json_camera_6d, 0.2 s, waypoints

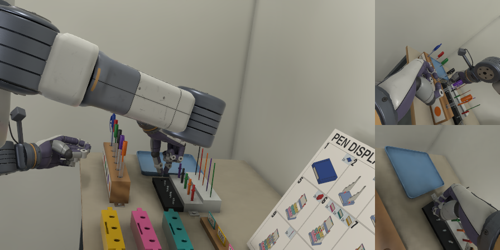R -64 118 1289, -8 97 21, 73 -9 68, 0, tips 16 40 124, 16 57 125, 6 44 71, -10 41 63, -22 39 57. L -234 63 1191, 97 16 18, 14 25 -96, 3, tips 18 -34 106, 18 -61 108, 6 -43 74, -10 -40 66, -21 -40 59. Camera 1245, 13 -96 -23
{"right": {"position": [-0.064, 0.118, 1.289], "rotation": [-0.683, -0.208, 0.700, 0.726, -0.088, 0.682], "gripper": 0.000, "thumb": [0.016, 0.040, 0.124], "index": [0.016, 0.057, 0.125], "middle": [0.006, 0.044, 0.071], "ring": [-0.010, 0.041, 0.063], "little": [-0.022, 0.039, 0.057]}, "left": {"position": [-0.234, 0.063, 1.191], "rotation": [0.194, -0.956, -0.219, 0.141, 0.249, -0.958], "gripper": 0.003, "thumb": [0.018, -0.034, 0.106], "index": [0.018, -0.061, 0.108], "middle": [0.006, -0.043, 0.074], "ring": [-0.010, -0.040, 0.066], "little": [-0.021, -0.040, 0.059]}}

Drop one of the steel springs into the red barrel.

{"right": {"position": [-0.070, 0.076, 1.286], "rotation": [-0.686, -0.207, 0.698, 0.723, -0.089, 0.685], "gripper": 0.000, "thumb": [0.015, 0.040, 0.124], "index": [0.016, 0.055, 0.124], "middle": [0.006, 0.044, 0.072], "ring": [-0.010, 0.041, 0.063], "little": [-0.021, 0.040, 0.057]}, "left": {"position": [-0.234, 0.063, 1.191], "rotation": [0.194, -0.956, -0.219, 0.141, 0.248, -0.958], "gripper": 0.003, "thumb": [0.018, -0.034, 0.106], "index": [0.017, -0.060, 0.108], "middle": [0.006, -0.043, 0.074], "ring": [-0.010, -0.040, 0.066], "little": [-0.021, -0.040, 0.059]}}
